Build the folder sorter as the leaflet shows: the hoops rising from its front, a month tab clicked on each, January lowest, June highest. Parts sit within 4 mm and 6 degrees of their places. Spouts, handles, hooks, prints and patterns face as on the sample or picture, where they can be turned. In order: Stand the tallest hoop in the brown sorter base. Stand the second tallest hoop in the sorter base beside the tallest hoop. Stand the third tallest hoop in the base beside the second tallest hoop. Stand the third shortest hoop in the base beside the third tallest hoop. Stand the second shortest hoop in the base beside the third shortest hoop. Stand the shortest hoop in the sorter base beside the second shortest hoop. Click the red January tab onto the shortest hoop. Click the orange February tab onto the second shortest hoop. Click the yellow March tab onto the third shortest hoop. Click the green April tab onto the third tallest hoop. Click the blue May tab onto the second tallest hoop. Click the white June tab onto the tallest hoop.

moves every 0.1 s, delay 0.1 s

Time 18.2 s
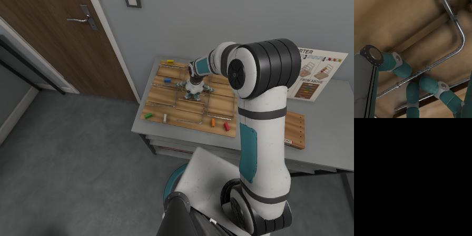C565 R530685376503599513480514403017t500483633i613463629m510513632r490513633l387463629e545552296

Rt500504500m498497500r503497500
Rt500505500m497496500r503496500
Rt500505500r503496500
Rt500505500m497496500r503495500
Rt500505500m497496500r503495500
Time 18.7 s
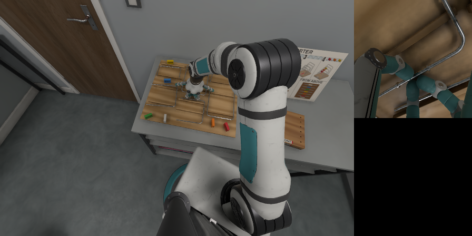C565 R530685376503599513480514403007t500489633i613463629m507510633r493509633l387463629e545552296

Rt500505500m497496500r504495500
Rm496495501r503498500
Rt500501499m497497500r502498498
Rt500503497i498501502m497498497r503497496l502501502
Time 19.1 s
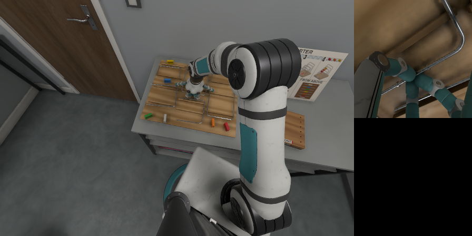C565 R530685376503599514480514403002t500491634i613463629m506507635r493507635l387463629e545552296

Rt500504496i495502504m497498495r504496495l505502504
Ri494502505m497498495l506502505
Ri494502505l506502505
Ri494502504l506502504
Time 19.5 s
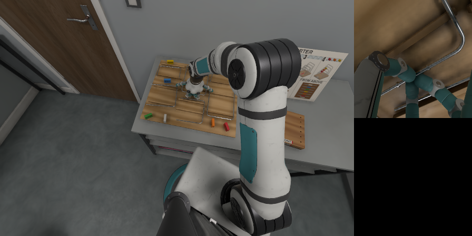C565 R530685376503599514480514403002t500492633i608465633m506507634r494507634l392465633e545552296

Ri494502504l506502504
Ri495501504l505501504
R500498499
R500495499l503501502
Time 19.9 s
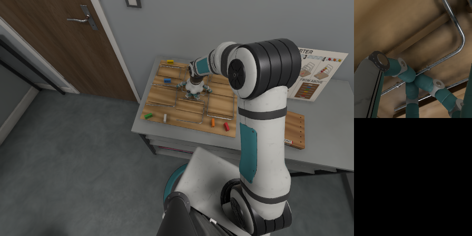C565 R530685376503599513480514403002t500492633i603466637m506507634r494507634l398467638e545552296

R501487501501500499500i496501502
R502475504503500499500
R502463508504500499500
R503454511505500499500
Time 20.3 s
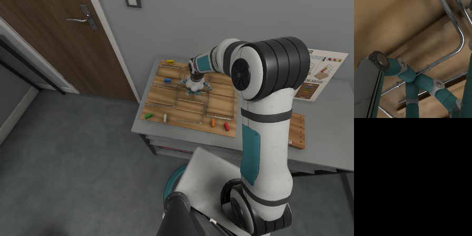C565 R530676378504598517481517403002t500492633i599468639m506507634r494507634l401468639e546547292

R504451516506500499500
R505452521508500498500i499501501m496496496l502500501
R505455526509500498500t500505496i497501502m496495495r504495495l504501502
R506457529509500498500
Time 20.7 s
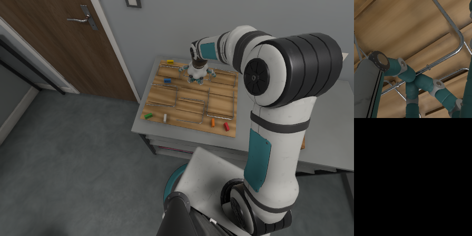C565 R532655388506596528481528406002t500492633i598468640m506508634r494507634l402468640e548542286

R507461533508500498500t500506496i495502503r505495495l504501503
R508465537508500498500i495502503l503501502
R508468538508500499500i495502503l504501502
R508468535508500499500i495501503l505502503
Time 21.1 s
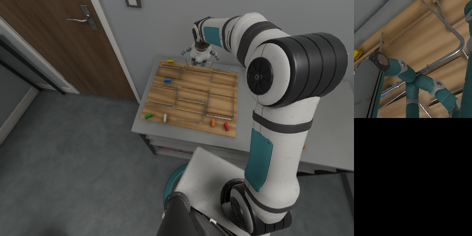C565 R535640404508592539482540410002t500492633i593470643m506508634r494507634l406469642e549543287

R506465526508500498500
R504461514507500498500
R501464504506500499500
R501473500504500499500
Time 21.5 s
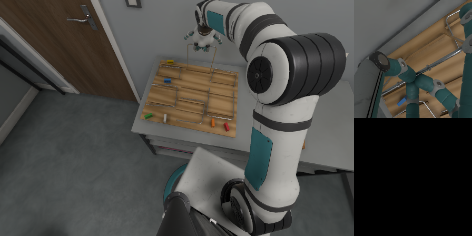C565 R537625412510587547483548414002t500492633i590470645m507508634r494507634l410471645e550542286

R500485499
R500493499501500500500
hold
hold
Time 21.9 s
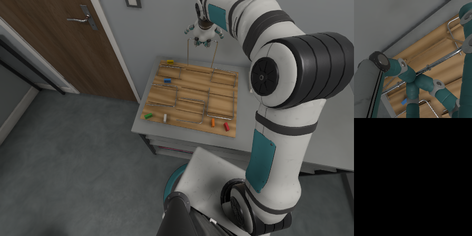C565 R537621413510587549483550415002t500492633i590471645m507508634r494507634l410471645e550541285

R504498496500504502500t500505496i503499498r504494494l497499499
R507497494501509505500i506499497l495498497
R513494490501517509500i507498496l494498496
R519492486500524513500i506498497l494498496
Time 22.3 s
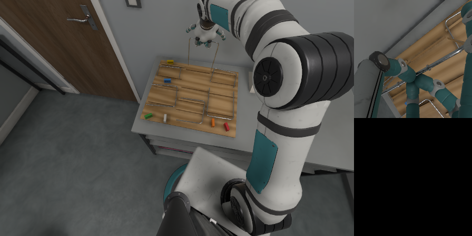C565 R540620411511587548468549419002t500492633i594469643m507508634r494507634l406469643e551540283

R524491483500531516500i504498497
R528491481501535517500
R528490480501537518500
R528490480502538518500
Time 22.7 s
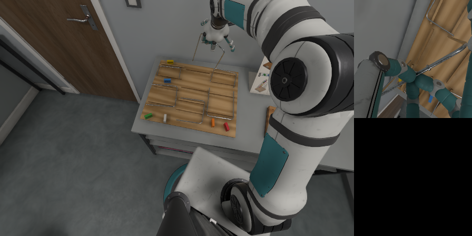C565 R550617404511589544427537443002t500492633i598468640m507507633r494507634l402468640e554537279

R528490481502538517500
R528490480501538517500
R528490480501538517500
R528491481502538516500
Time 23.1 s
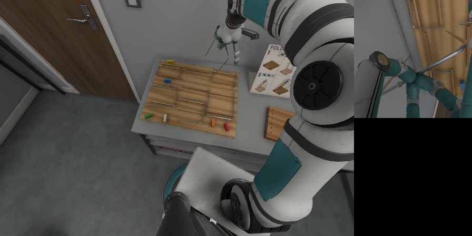C565 R562614396511591540401514495002t500492633i598468640m507507633r494508634l402468640e558533273

R528491481502539516500i501500500m495495495r504492493l499500500
R528490480502539516500
R529490480503539516500t500506496i499501501r505492493l501500500
R529490480503540516500t500506495m494494494r505491492l502501501
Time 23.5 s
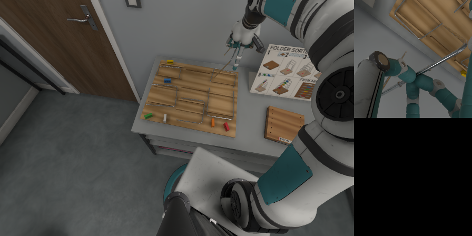C565 R576610387511593536419487557002t500492632i599468640m507507633r494507634l401468640e562530265

R528490480502540515500t500507495i497501502l503501501
R528491480502540515500i497501502m494493493r506490491l502501502
R528491480503540515500t500508494i497501502l503501502
R528490481503540515500i496501502m493492492r506489490l503501502
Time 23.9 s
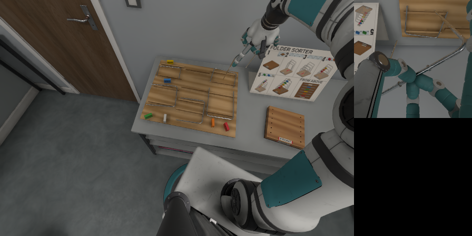C565 R588606379510594533471470591002t500492633i596469642m506507633r494507634l404469642e564528259

R528492480503541515500
R528495480503541515500t500509493i496501502r507488489l504501502
R529499480503540514500
R529502480503540514500i497501502m493491491l504501502
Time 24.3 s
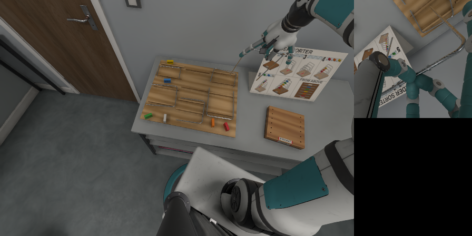C565 R600605371508594532536467587002t500492633i592470644m506507633r494507634l408470644e566527255

R529505480502540514500
R528506480503540514500
R528506480503540513500
R529506480503540513500
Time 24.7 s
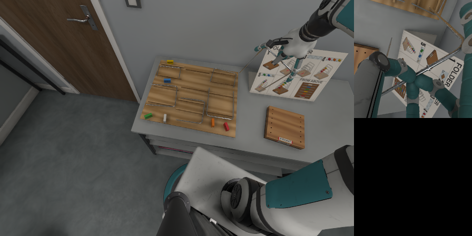C565 R612608363507595531585478548001t500492633i590470645m506507633r494507634l410471645e568526252

R529507480503541513500
R529507480503541513500
R528506480504541514500
R528506479504541514500
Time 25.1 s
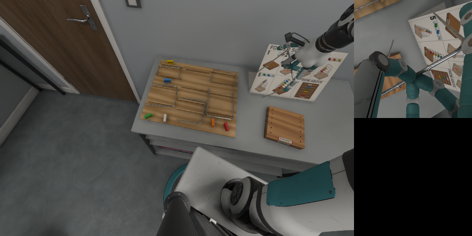C565 R625611355507595531599497488001t500492633i590471645m506507633r494507634l410471645e570526251

R528506479504541513500
R528507480504541513500
R528507480504541513500
R529507480504541513500
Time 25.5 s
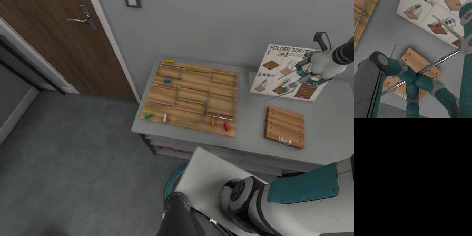C565 R637615346507594532572517433001t500492633i590471645m506507633r494507634l410471645e572526250

R528507480504541514500
R528507480504540514500
R528506480504540513500
R527506481504540512500
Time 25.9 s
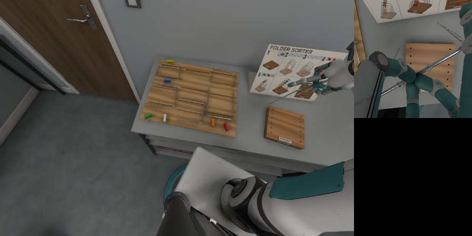C565 R650618338508594533515532407001t500492633i590471645m506507633r494507634l410471645e576527250

R524507487504535511500
R521508493504528509500
R516508501502518506500
R511506506501510503500
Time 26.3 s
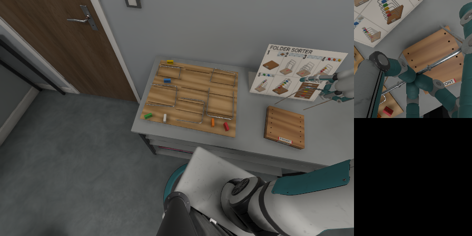C565 R659622336509593535471536411001t500492633i590471645m506507633r494507634l410471645e581528252

R506504507
R502502505
R500500503i499500500r506488488l501500500
R500499500501500500500
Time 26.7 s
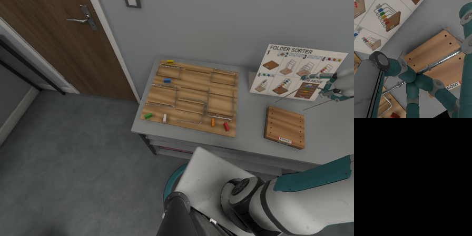C565 R661624338509593534467535412001t500492633i590471645m506507633r494507634l410471645e583530254

hold
hold
hold
hold
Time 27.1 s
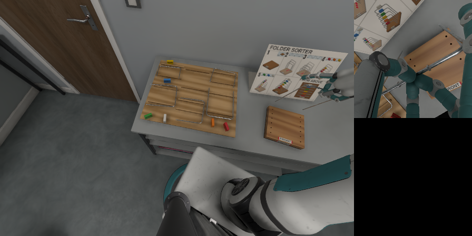C565 R661624338509593535467536413001t500492633i589471645m506507633r494507634l411471645e583530254

hold
R499499500
hold
hold
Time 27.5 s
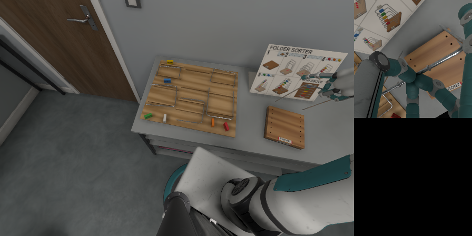C565 R661624339509593535467536413001t500492633i589471645m506507633r494507634l411471645e583530254

hold
R500499500498500501500
R500500501494499502500
R501501503490499504500
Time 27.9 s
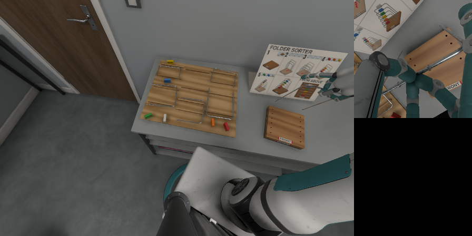C565 R661624339508595531467532411001t500492633i589471645m506507633r494507634l411471645e584530256

R502502505487500504500
R501501504488500503500
R500500502492500502500
R500499499496500501500
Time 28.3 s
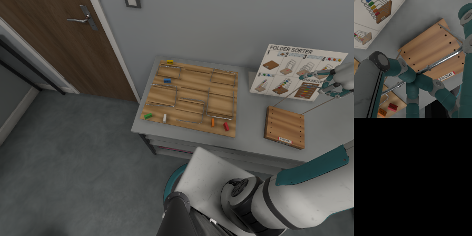C565 R661625340503599515466515407001t500492633i589471645m506507633r494507634l411471645e589534262

hold
hold
hold
R500500500499500500500t500508494m492491490r505487488
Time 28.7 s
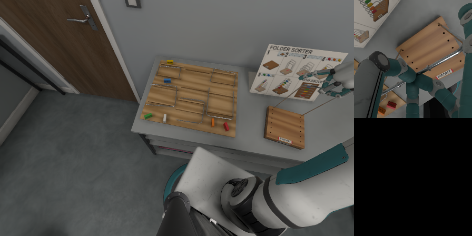C565 R661625340502599514466514407001t500492633i589471645m506507633r494507634l411471645e590535263

R500502500498500500500
R500504500
R500505499499500501500
R500504498
